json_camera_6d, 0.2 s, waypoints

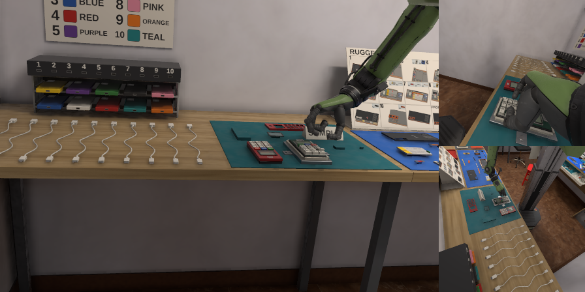R 267 -17 1080, -23 96 -13, -96 -25 -15, 11, tips 18 28 107, 18 65 108, 6 43 74, -10 40 66. Base. Camera 355, 7 -95 -31
{"arm": {"position": [0.267, -0.017, 1.080], "rotation": [0.175, -0.091, -0.980, -0.957, -0.249, -0.148], "gripper": 0.011, "thumb": [0.018, 0.028, 0.107], "index": [0.018, 0.065, 0.108], "middle": [0.006, 0.043, 0.074], "ring": [-0.010, 0.040, 0.066]}, "base": [0.000, 0.000, 0.000]}

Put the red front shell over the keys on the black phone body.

{"arm": {"position": [0.266, -0.025, 1.077], "rotation": [0.180, -0.142, -0.973, -0.956, -0.259, -0.139], "gripper": 0.011, "thumb": [0.018, 0.028, 0.107], "index": [0.018, 0.065, 0.107], "middle": [0.006, 0.043, 0.074], "ring": [-0.010, 0.040, 0.066]}, "base": [0.000, 0.000, 0.000]}
